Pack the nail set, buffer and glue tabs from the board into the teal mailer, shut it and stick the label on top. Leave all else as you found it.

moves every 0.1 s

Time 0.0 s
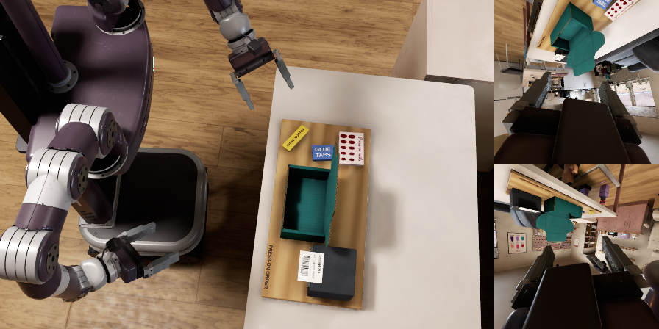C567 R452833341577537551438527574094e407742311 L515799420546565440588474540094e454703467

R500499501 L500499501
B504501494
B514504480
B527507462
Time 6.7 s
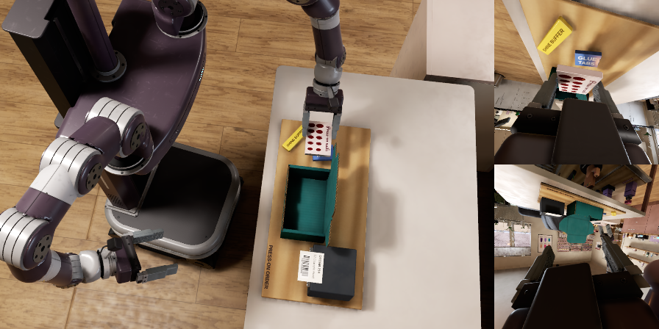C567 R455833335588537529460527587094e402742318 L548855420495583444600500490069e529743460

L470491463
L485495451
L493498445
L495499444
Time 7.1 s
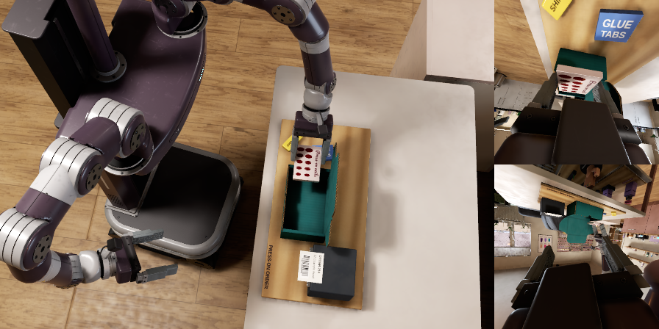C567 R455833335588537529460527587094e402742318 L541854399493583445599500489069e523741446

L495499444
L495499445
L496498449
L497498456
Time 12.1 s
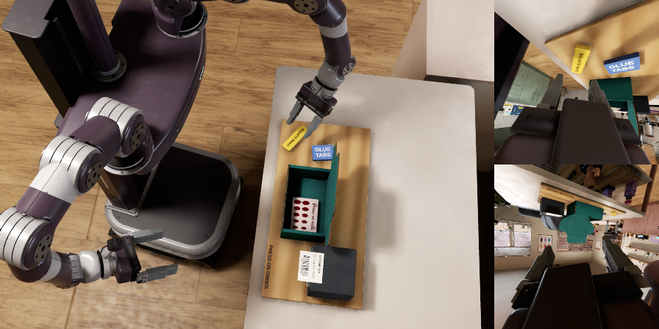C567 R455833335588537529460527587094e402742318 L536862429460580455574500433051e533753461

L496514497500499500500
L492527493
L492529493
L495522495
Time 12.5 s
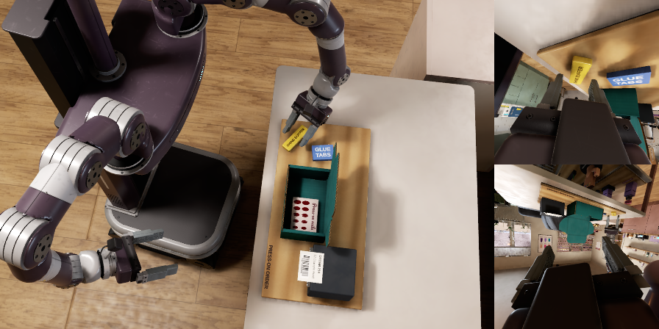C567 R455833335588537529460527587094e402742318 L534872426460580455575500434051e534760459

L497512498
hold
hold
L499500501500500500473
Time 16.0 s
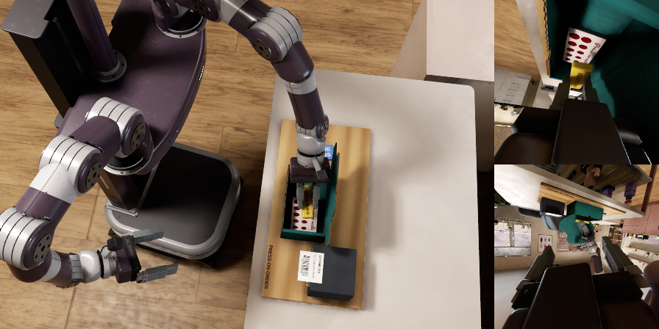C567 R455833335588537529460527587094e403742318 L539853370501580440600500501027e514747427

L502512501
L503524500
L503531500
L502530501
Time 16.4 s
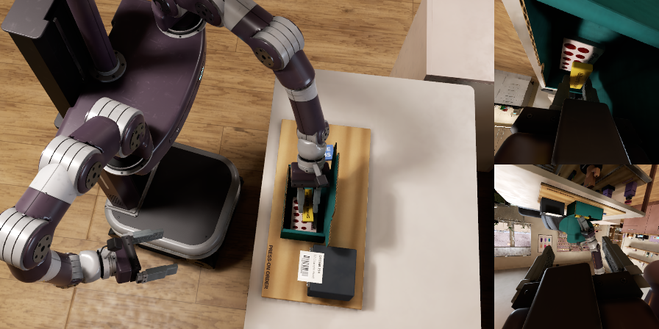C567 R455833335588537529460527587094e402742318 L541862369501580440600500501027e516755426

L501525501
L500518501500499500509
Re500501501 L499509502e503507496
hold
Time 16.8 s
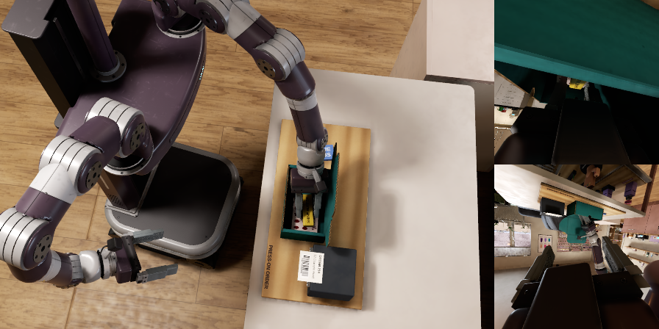C567 R455833335588537529460527587094e403742318 L541870369501580439600500502036e517762425

hold
hold
hold
L498484502
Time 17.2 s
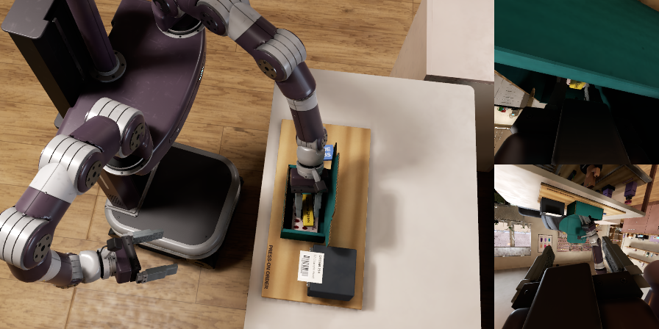C567 R455833335588537529460527587094e403742318 L541869369501580440600500502036e518762425

L497467504
L497457511500501500500
L497460523
L498475539499502500500
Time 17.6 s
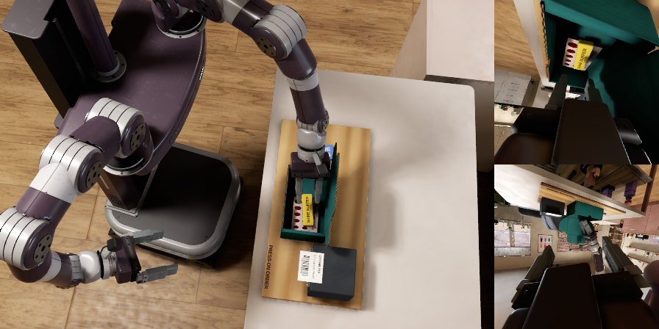C567 R455833335588537529460527587094e403742318 L540853376501579439600500501036e517747429

L499491551498502500540
L501500557498502501540
L501501557498502501531
L500501557
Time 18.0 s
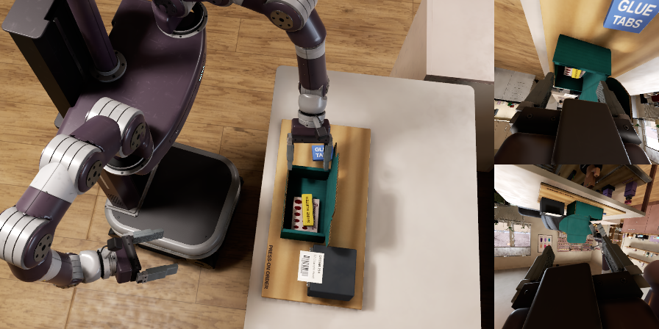C567 R455833335588537529460527587094e403742318 L541853399499578437600500499084e522743443

L502502556499501500500
L511507551499500500500
L521513542499498500500
L529518523499496501500
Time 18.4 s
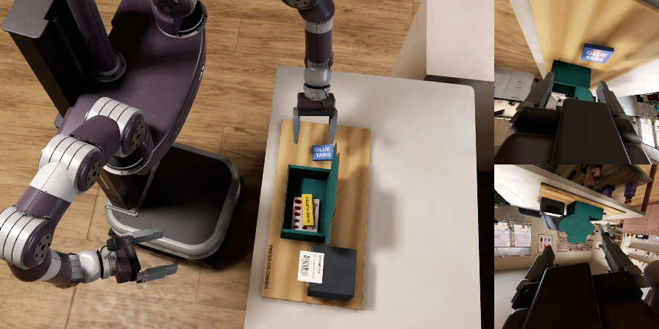C567 R454833335588537529460527587094e403742318 L547857418500576436600500501084e529746459

L530519506500495500500
L520512499
L507504500500498500500
L501500501500499500500
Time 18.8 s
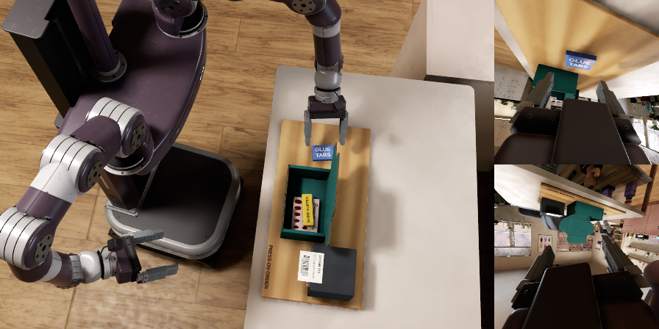C567 R455833335588537529460527587094e403742318 L554862418503576435600501505084e532752461

hold
L500501500
L501513495
L502526490
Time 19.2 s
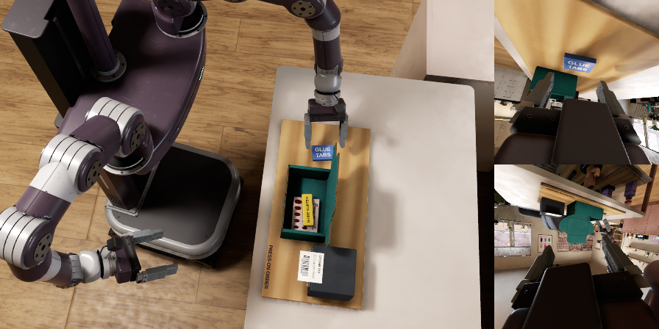C567 R455833335588537529460527587094e403742318 L555866416503576436600500505084e532755460

L502528490
L502522494
L501512498
hold
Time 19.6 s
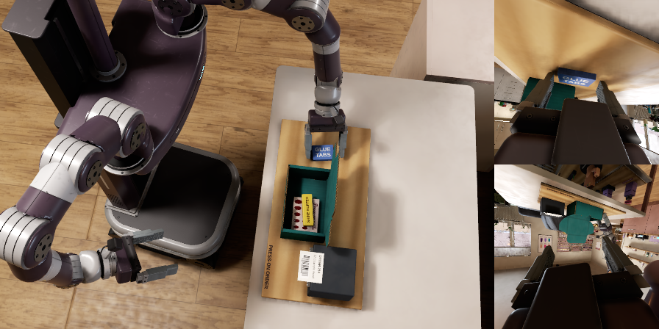C567 R455833335588537529460527587094e403742318 L556873414503576436600500505084e533764457

hold
L500500501500500500473
hold
hold
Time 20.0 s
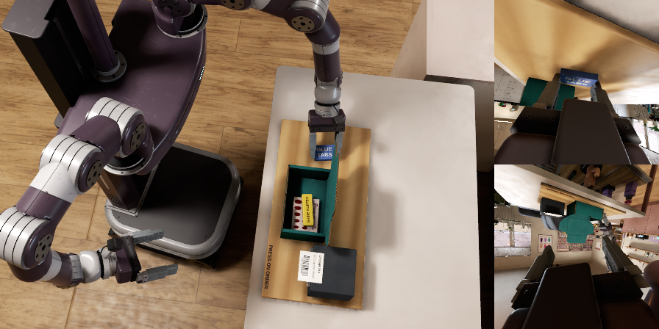C567 R455833335588537529460527587094e403742318 L556873414503576436600500505059e533764457

hold
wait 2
L498484502
L495467502500501500500
L484458500500505500500
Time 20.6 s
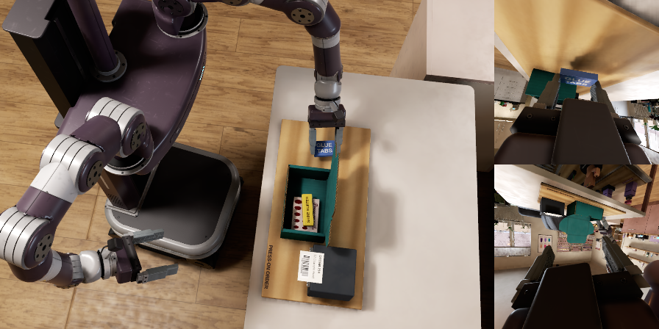C567 R455833335588537529460527587094e403742318 L554865414503577436600500504059e532758458

L471459495500508500500
L469468479500508500500
L474479463500507501500
L483490452
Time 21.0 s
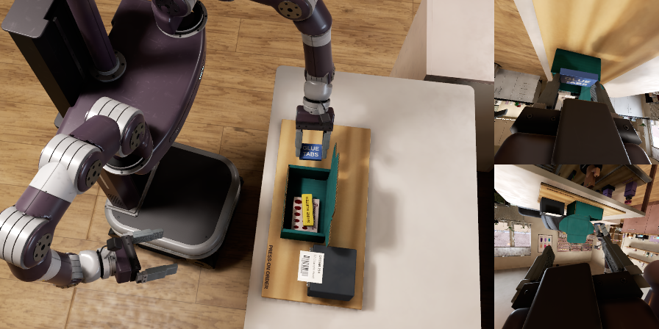C567 R454833335588537529460527587094e403742318 L543854406497577436600500494059e526744451

L492496446
L496499445499501500500
L496499446
L496498449
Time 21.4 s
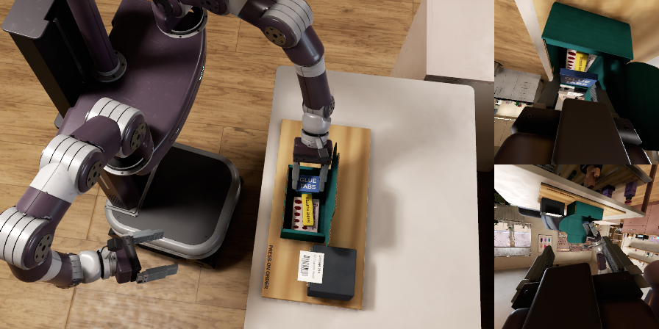C567 R455833335588537529460527587094e403742318 L540854382495577436600500492059e520746436

L497498457
L498498474
hold
hold
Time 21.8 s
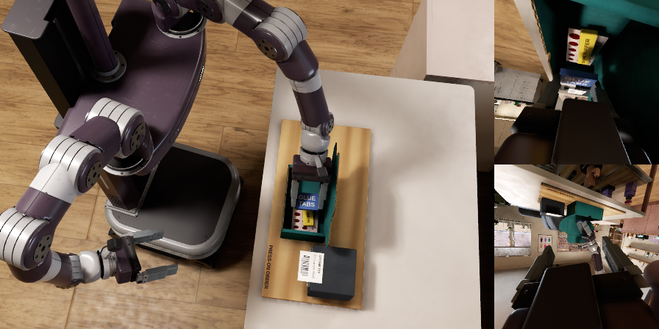C567 R455833335588537529460527587094e403742318 L539853370495577436600500492059e517749429

hold
hold
hold
L502509500
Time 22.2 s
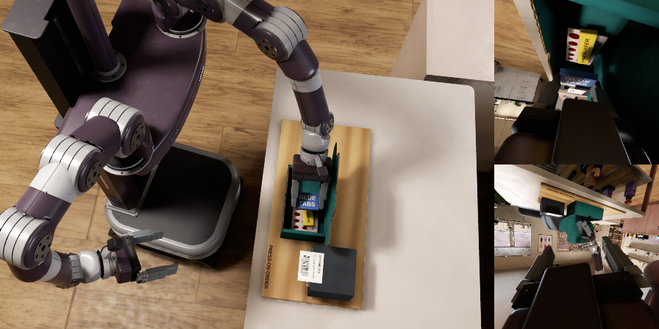C567 R455833335588537529460527587094e403742318 L539853370495576436600500492059e517749429

L503520500500499500500
L503525501
L501524501
L500519501
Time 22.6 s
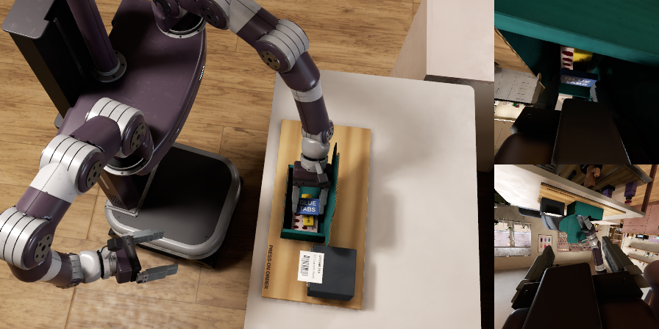C567 R455833335588537529460527587094e403742318 L541863370495577436600501493059e519758428

L500514501500500499509
L500507501
hold
hold
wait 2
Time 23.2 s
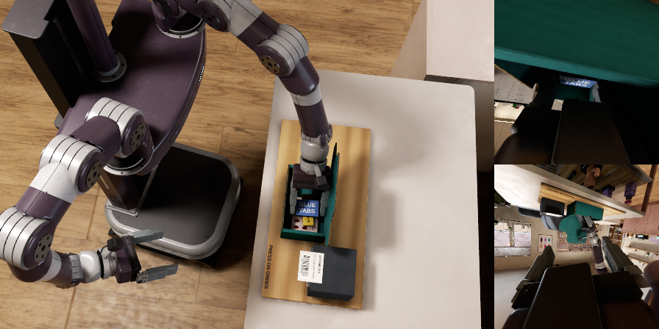C567 R455833335588537529460527587094e403742318 L541867370496577436600500493068e519762428

L498483502
L497467504
L497460514504497499500
L497463526508494498472
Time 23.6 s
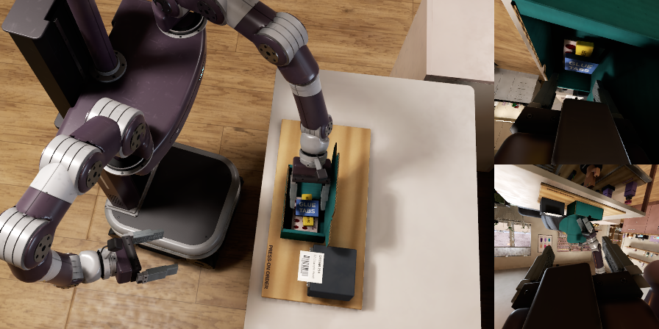C567 R455833335588537529460527587094e403742318 L540856372497578437600499495068e517750429

L497473538511492497500
L498485543513491497500
L499494530509494499500
Re500500499 L499498513504498500500e493496506
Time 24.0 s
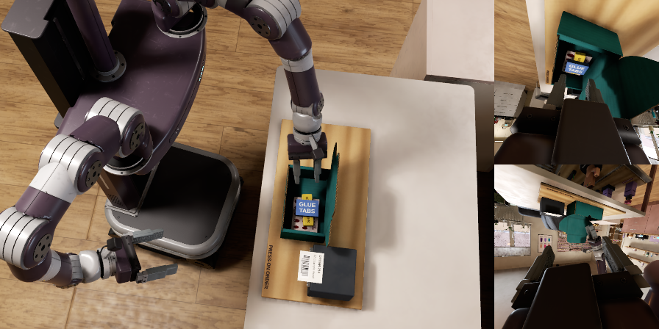C567 R454833335588537529460527587094e403742318 L539849387507586450600496506040e513737434

L500500503
hold
hold
hold
hold
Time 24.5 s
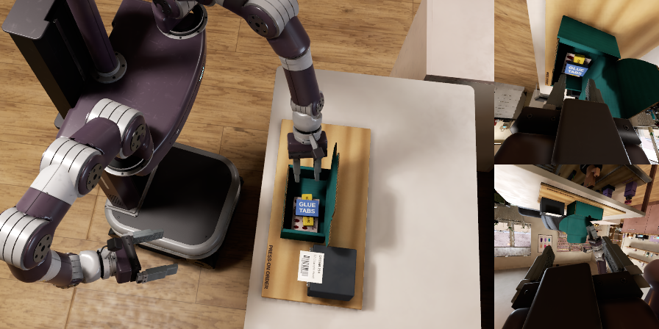C567 R455833335588537529460527587094e403742318 L539849387507587451600496506040e512737435

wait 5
R500499501500500500460
R500499501491496497460 L500497514504497499500
R500499501478491493460 L499494534510492497500
R499499502466486489500 L499491547514489496500
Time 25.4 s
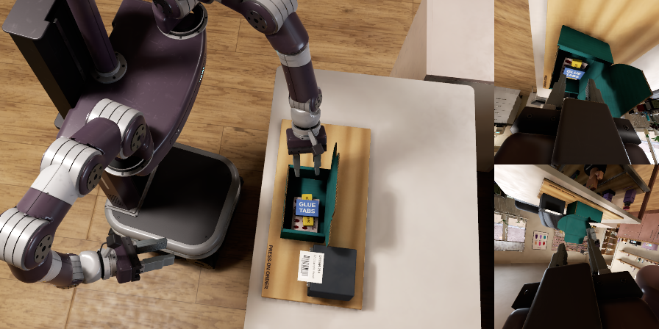C567 R455833335588537529456542580040e403742318 L540848393511590457599493510040e510734437

R499499502458482486500 L498490551515489496500
R499499501458482486500 L498492546514490497500
R500499501464485488500 L499494537511492498500
R500499501469487490500 L500494530510493498500
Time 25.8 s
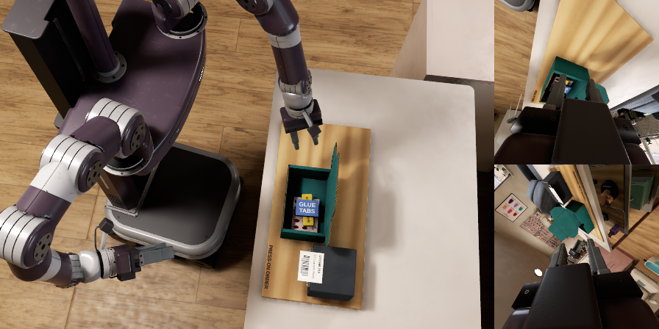C567 R454833335588537529455584530040e403742318 L539845412520595476596486523040e506727442

R500499501467486489500 L499495523509504494500
R500500501461483487500 L500497512507524487500
R499499501456482486500e501501499 L501498504507541482500e483506511
R499499501454481485500 L501498500508547480500e493503505
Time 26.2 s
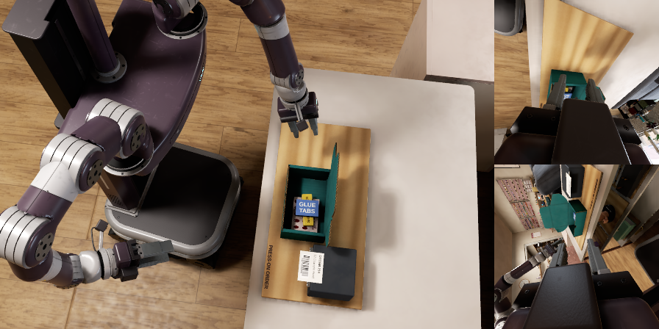C567 R454833335588537529471591471040e403742319 L539843418528594481596471499040e498727448

R500499501453480485500 L503499497510557475500e501500500
R501500501452480484500 L503499490512569469500
R501499501454481485500 L499498484514575467500
R500499501457482486500 L494498486516567469500
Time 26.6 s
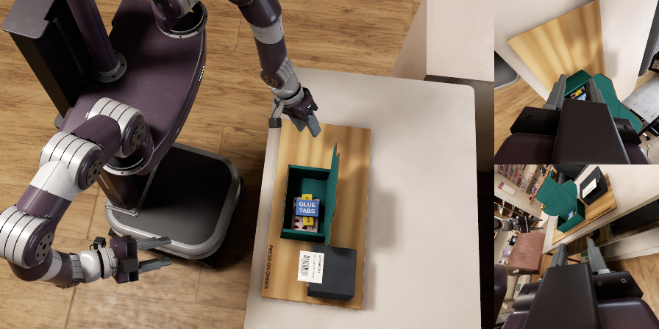C567 R455833335588537529506552415040e403742319 L542843417544585472556450434040e497728448

R506499501465483489500 L498497496518550471500
R523499503480484494500 L502497500519542471500
R540499504490485499500 L503498499520540471500
R548499504494485501500 L503499499521538470500
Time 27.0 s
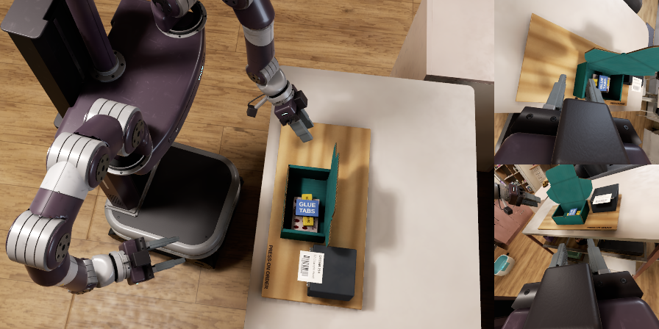C567 R461833336585538535530520407040e415741316 L541842416554575461488461409040e497732448

R550499504495485501500 L503498500523536468500
R549499504495485500500 L501497500524534467500
R549499504495484500500 L502496499520531472500
R549499504494484500500 L506495498510524486500
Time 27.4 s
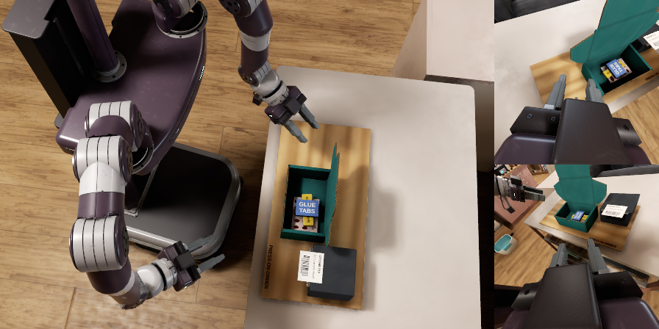C567 R485833337573543553553512416040e441739315 L542841415564560452432515428040e498738449

R549499504494484501500 L510495497502519499500
R549498504495485501500 L512494496498516504500
R549498503495485501500 L511493497497516505500
R548499502494485500500 L510493497498517505500
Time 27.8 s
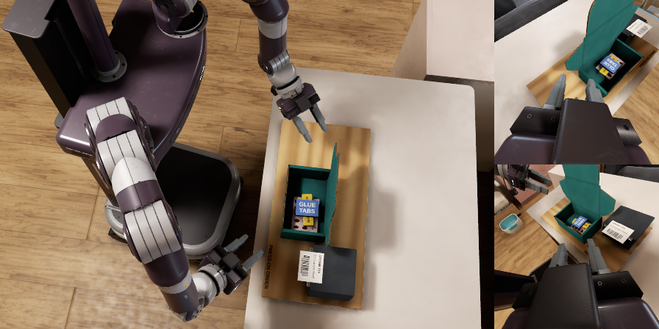C567 R506833338558549565572507431040e462739321 L547838413549561437416514448040e505736456

R548499502495485500500 L511493497498517505500
R548499502495485500500 L511493497498516505500
R549499502494484501500 L510493497498516505500
R549499502494484501500 L510494498498517505500
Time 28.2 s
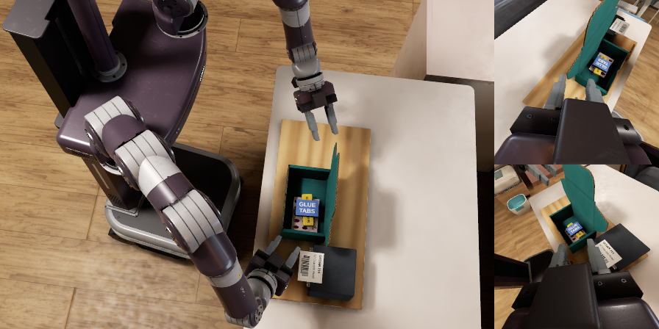C567 R527833339540555573587502450040e478744327 L552836411528562427405507470040e513735461

R548499502495485500500 L510493498498517504500
R545499502495486500500 L509493499498517504500
R536499501495489500500 L507494499499514504500
R519499501497494500500 L503497500499508502500
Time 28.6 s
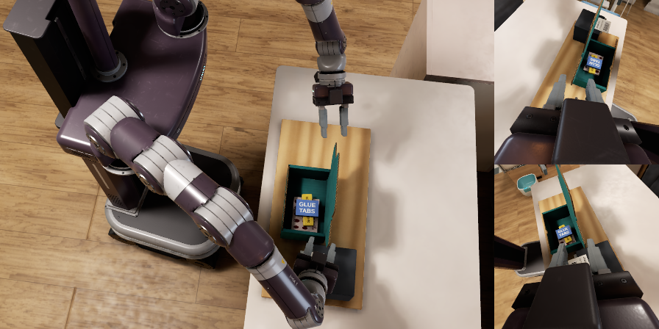C567 R546833339524561575595500470040e489757332 L557833411506562422400501493040e521737464

R505499501
R499498500500501500500 L498498501500500500500
hold
hold
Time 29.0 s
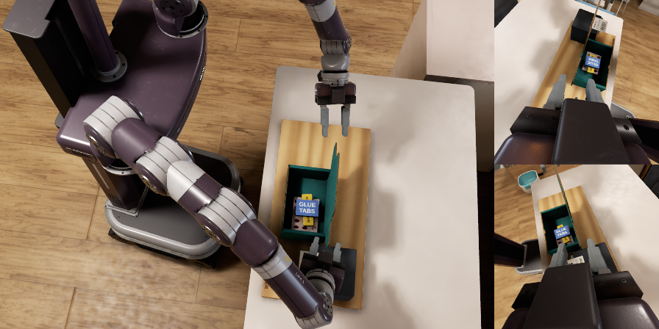C567 R547833339523562575596500471040e490758333 L557833411504562421400500495040e521738464

hold
hold
hold
R498498501
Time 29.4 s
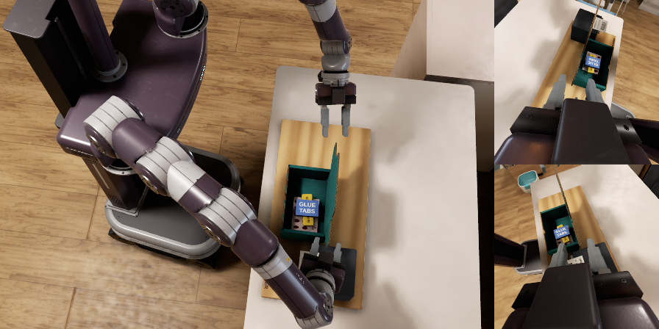C567 R547833339523562575596500471040e490758333 L557833411504562421400500495040e521738464

hold
hold
hold
R501506509 L499508487
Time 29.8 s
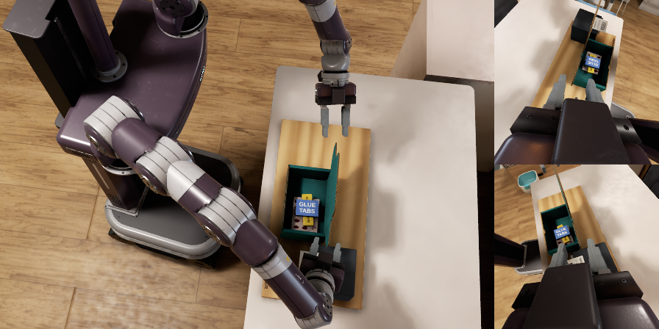C567 R547833339523562575596500471040e490758333 L557833410504562421400500494040e521738464

R503513516 L500517474
R505518521 L500520471
R505519523 L500518476500500500492
R504516521 L499510486
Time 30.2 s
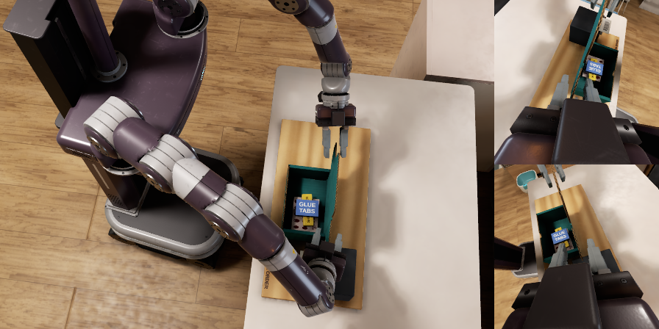C567 R549841348523562575596500471040e493760336 L557842399503562421400499495032e523745456

R503511516500501500492 L498502495500500499468
R500505510 L497499501
R498501504500500500461 L497499501
R498499501
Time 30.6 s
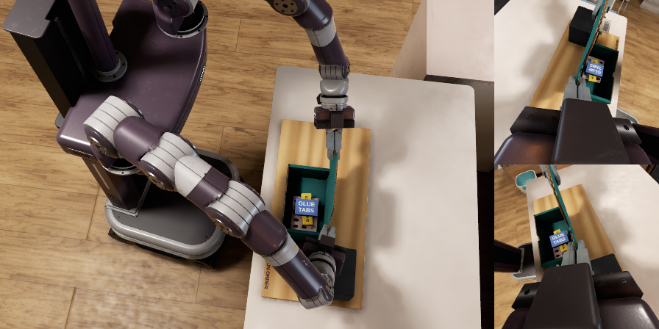C567 R550844351523561575596500471006e495761338 L557842398504562421400500495006e523746455

R498499501
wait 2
R499499501
hold
R499499501500504500505 L498499500500496500505
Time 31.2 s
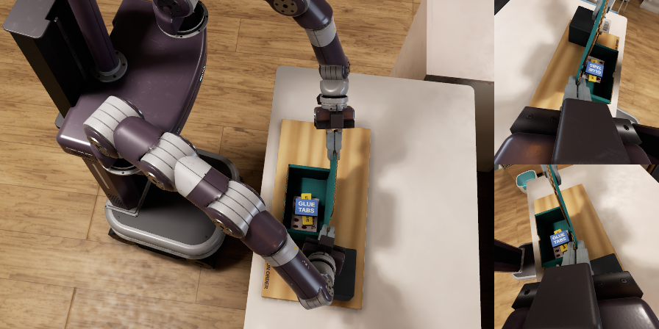C567 R550844351523561575595500470006e495761338 L557842398504562421400500495006e523746455

R498499502500511500500 L497499500500489500500
R497499503500517499500 L497499500500483500500
R496499503500519500500 L496499499500481500500
R496499503500519500500 L496499498500480500500
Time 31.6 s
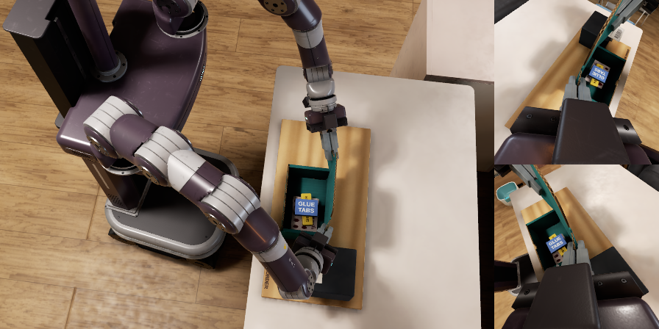C567 R549843351541561567585500448006e492753338 L555842398523561424404500471006e518743453

R497499503500520500500 L496500498500480500500
R497500504500520500500 L497500498500480500500
R497500504500519500500 L497500499500481500500
R497499504500519500500 L497499498500481499500
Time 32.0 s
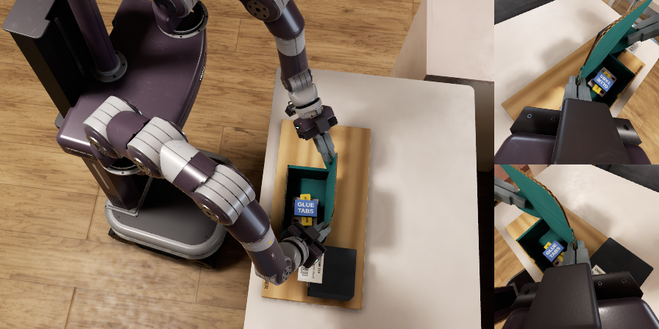C567 R548844352559561553567499426006e490746339 L554842398543561434417500445006e510741448

R497499504500519501500 L497499498500480499500
R497499505501519500500 L497499498500480500500
R498500505501519500500 L498499498500480500500
R498500505500520500500 L498499498500481500500
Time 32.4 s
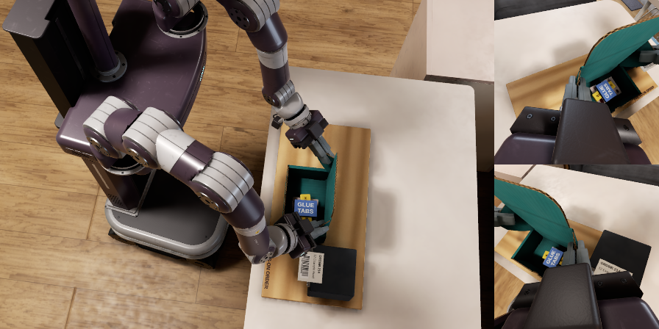C567 R547844353571561534543500410006e489741344 L554842397561562450436500423006e502741441

R498499505500520500500 L498499498500481500500
R498499505500519499500 L498499497500480499500
R498500505500519499500 L497499497499480498500
R498500505501519498500e511501519 L497499497499481497500e492503488
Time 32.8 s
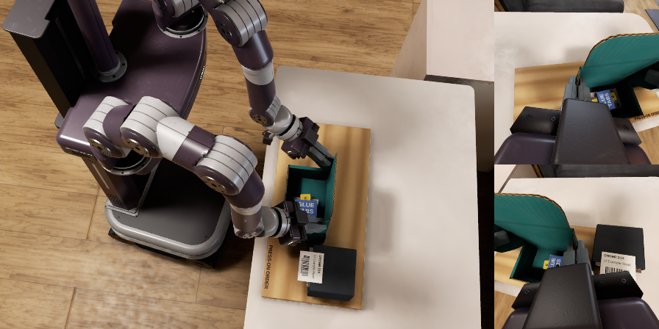C567 R546844354579561512515499401006e491740352 L553842396573561469461500408006e496742433

R497500505501519496500 L496499498499481496500
R496500505500518494500 L495500497498481494500
R495502505500518493500 L494501497497482492500
R492503504501515490500 L491502498497485490500
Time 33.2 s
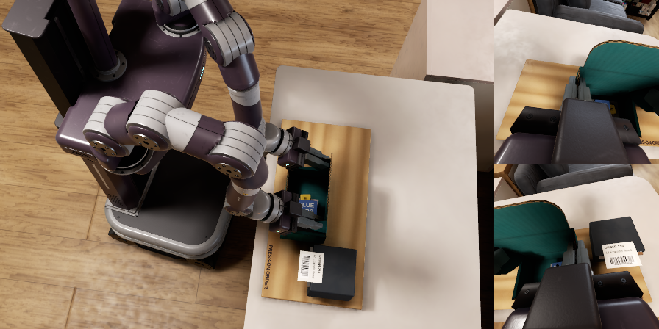C567 R545844356584553490489500401006e495743360 L551842395584553489487500401006e490746424

R487506505501512488500 L486506499496488489500
R482513505501508490500 L482512500496493491500
R479521505502502495500 L478520502497498496500
R479527504502498499505 L479527502498503500505
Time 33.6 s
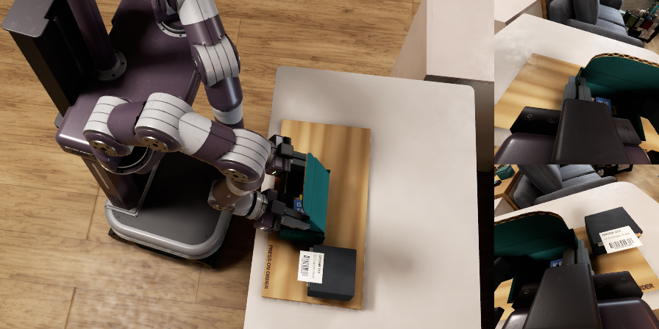C567 R537850357589542484480504402007e498756363 L543848396590543494495496400007e484757417

R483530504501496501505 L483530501499505501500
R489524504500496502500 L489524500500504501500
R496512503 L496513499
R499503503 L499504499
